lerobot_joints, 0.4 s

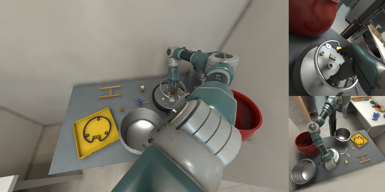R joints 13 78 -30 63 102 -108 -158, 271 -557 143, -5 6 -100, -71 70 8, 95, tips 16 -6 125, 21 104 125, 4 105 125, -12 107 121, -28 104 103. Torso joints 774. Base. Head -48 56. Camera 99 -60 733, 37 -41 -83, -74 -67 0
{"j1.pos": 12.9, "j2.pos": 77.5, "j3.pos": -30.4, "j4.pos": 62.8, "j5.pos": 102.0, "j6.pos": -107.8, "j7.pos": -158.0, "grip.pos": 99, "thumb_x.pos": 15.6, "thumb_y.pos": -5.7, "thumb_z.pos": 125.0, "index_x.pos": 21.2, "index_y.pos": 104.1, "index_z.pos": 124.8, "middle_x.pos": 4.2, "middle_y.pos": 105.1, "middle_z.pos": 125.4, "ring_x.pos": -12.1, "ring_y.pos": 107.2, "ring_z.pos": 121.2, "little_x.pos": -28.0, "little_y.pos": 103.7, "little_z.pos": 102.6, "t1.pos": 774.0, "forward.pos": 0.0, "left.pos": 0.0, "turn_left.pos": 0.0, "pan.pos": -48.0, "tilt.pos": 55.9}

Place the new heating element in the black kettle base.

{"j1.pos": 15.3, "j2.pos": 76.1, "j3.pos": -34.1, "j4.pos": 60.6, "j5.pos": 101.3, "j6.pos": -106.4, "j7.pos": -159.2, "grip.pos": 100, "thumb_x.pos": 18.6, "thumb_y.pos": -32.2, "thumb_z.pos": 113.8, "index_x.pos": 21.3, "index_y.pos": 105.5, "index_z.pos": 124.3, "middle_x.pos": 1.4, "middle_y.pos": 137.7, "middle_z.pos": 111.7, "ring_x.pos": -11.9, "ring_y.pos": 108.0, "ring_z.pos": 121.1, "little_x.pos": -28.1, "little_y.pos": 104.7, "little_z.pos": 102.3, "t1.pos": 773.4, "forward.pos": 0.0, "left.pos": -0.1, "turn_left.pos": 0.0, "pan.pos": -48.0, "tilt.pos": 55.9}
